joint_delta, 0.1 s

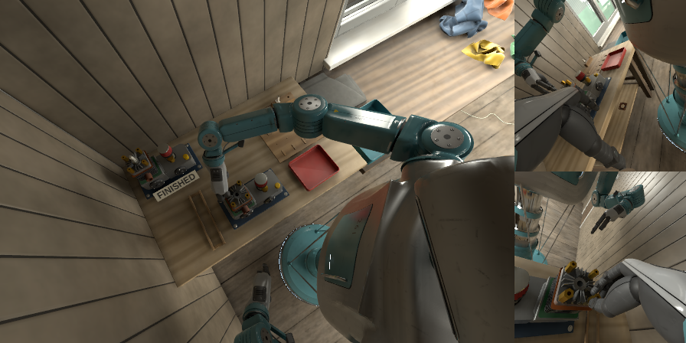R joints 77 11 -77 49 108 -80 -83, 514 -39 202, 1 0 -100, -42 91 0, 5, tips 16 37 124, 24 56 125, 6 58 125. L joints -5 22 1 138 56 -99 -39, 280 182 173, 0 0 -100, -34 94 0, 64, tips 15 7 124, 15 -100 125, 7 -44 75. Torso joints 406. Base. Camera 303 118 993, 16 -31 -94, -92 -39 -3

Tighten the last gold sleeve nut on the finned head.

R483568499633458608691495t501523490i498490496m500491495 L500500500499500500500501t500500500i500499500m500500500 B500500500
